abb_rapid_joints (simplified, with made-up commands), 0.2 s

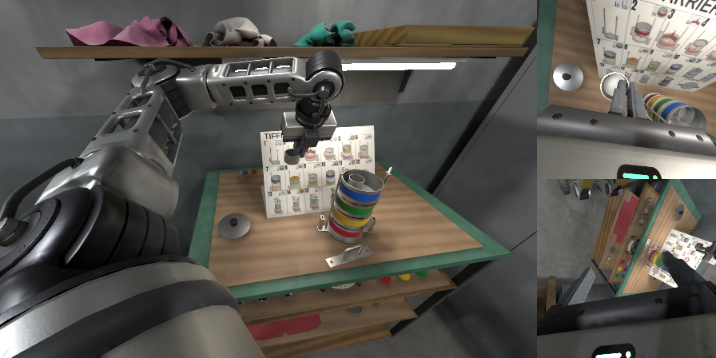R joints 144 89 -87 124 -35 103 -127, 222 -260 1267, 11 52 -85, -13 85 50, 110. L joints 117 61 -103 112 -100 101 102, 447 337 1129, 26 36 -90, 81 -58 0, 6. Torso joints 462. Base. Head 49 35. Camera 98 66 1352, 54 61 -58, 75 -66 0
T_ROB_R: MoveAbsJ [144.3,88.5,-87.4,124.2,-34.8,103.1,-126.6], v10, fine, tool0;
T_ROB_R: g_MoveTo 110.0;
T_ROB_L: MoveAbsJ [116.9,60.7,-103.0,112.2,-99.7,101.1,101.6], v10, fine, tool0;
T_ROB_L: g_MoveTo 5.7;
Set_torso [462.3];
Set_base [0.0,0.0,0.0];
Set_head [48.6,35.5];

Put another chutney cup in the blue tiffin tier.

T_ROB_R: MoveAbsJ [144.2,88.6,-87.4,124.2,-34.8,103.1,-126.6], v10, fine, tool0;
T_ROB_L: MoveAbsJ [116.8,51.3,-100.5,105.7,-96.7,102.9,104.1], v300, fine, tool0;
T_ROB_L: g_MoveTo 0.0;
Set_head [48.5,35.5];
